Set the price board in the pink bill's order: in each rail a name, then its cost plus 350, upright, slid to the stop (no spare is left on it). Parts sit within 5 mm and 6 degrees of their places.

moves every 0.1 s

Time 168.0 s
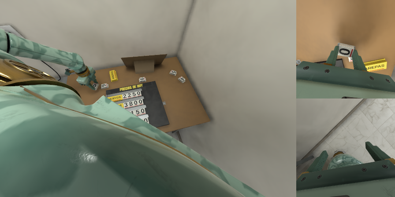C563 R565719196531592477468488406110e534608172 L407644347500600500524500597039e379534311 E532563

L558498467499546499500
L563499464499549499500
L566499463500551499500
L566499463501551499500
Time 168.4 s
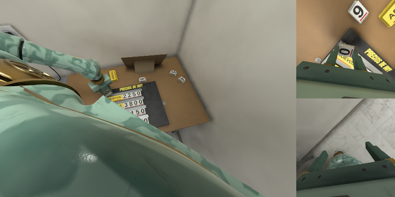C563 R565719196531592477468488406110e534608172 L432643332500600500582500558039e381542313 E532563

L566500463500551499500
L566500462500551500500e528554517
L565499462500551500500
L566498463501551499500
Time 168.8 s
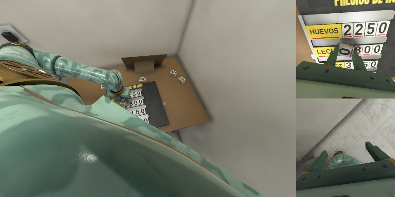C563 R565719196531592477468488406110e534608172 L460643317500600500599500486039e393564320 E532563

L565499462500551499500
L565499462500551500500
L562499464500548500500
L557499467500544499500
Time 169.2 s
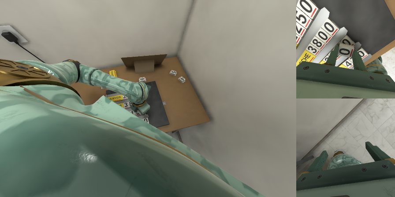C563 R565719196531592477468488406110e534608172 L484643303499600500569500428039e420585325 E532563

L547503472500537499500
L536510478500529499500
L523512486500518499500
L510507494
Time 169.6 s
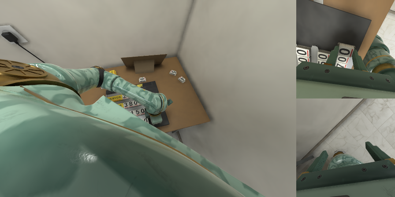C563 R565719196531592477468488406110e534608172 L502646293499600500526500403039e439592324 E532563

L501502499500501499500
hold
hold
L500507500e498505495
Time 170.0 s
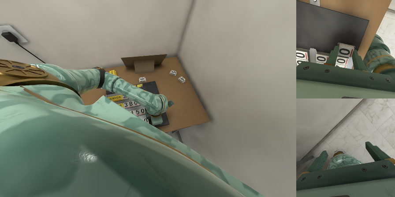C563 R565719196531592477468488406110e534608172 L503647292500600500523500403039e439592324 E532563

L499514501500500501500e497507493
L498512500
L496506499
L491502497
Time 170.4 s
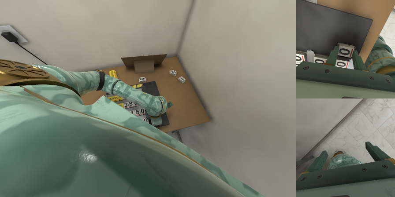C563 R565719196531592477468488406110e534607172 L502652292499600500523500403039e438594321 E532563

L485501496
L478501495
L475500494
L478500495
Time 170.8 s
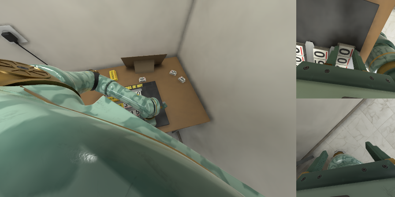C563 R565719196531592477468488406110e534607172 L494652290500600500523500403039e430593321 E532563

L484500496
L490500498
L494500499
hold
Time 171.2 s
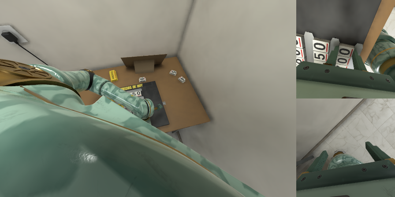C563 R565719196531592477468488406110e534607172 L490652289500600500523500403039e426592321 E532563

L498500500500500500524
hold
hold
hold
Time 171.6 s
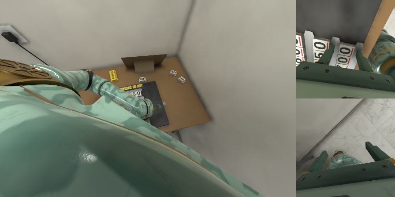C563 R565719196531592477468488406110e534607172 L489652289500600500523500403063e426592321 E532563

L501498500
L501490500
L502481501500501500540
L505475505500500500540
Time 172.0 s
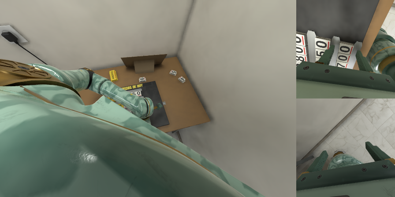C563 R565719196531592477468488406110e534607172 L490648289500600500523500403064e426591322 E532563

L510473511500500500540
L518471521500500501515
L526470529
L531471536e524481519
